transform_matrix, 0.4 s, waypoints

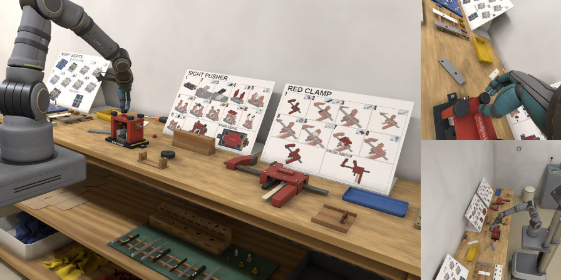R 497 98 123, -1 -1 -100, 83 56 -2, 30, tips 13 18 104, 20 60 105, 5 60 106. Base. Camera -444 -924 422, 80 53 -28, 57 -82 7
matrix: -0.556 0.831 -0.012 0.497 0.831 0.556 -0.012 0.098 -0.003 -0.017 -1.000 0.123; gripper: 0.030; thumb: 0.013 0.018 0.104; index: 0.020 0.060 0.105; middle: 0.005 0.060 0.106
base: 0.000 0.000 0.000

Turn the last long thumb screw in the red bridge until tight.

matrix: -1.000 0.020 -0.005 0.498 0.020 1.000 -0.004 0.100 0.005 -0.004 -1.000 0.125; thumb: 0.012 0.017 0.104
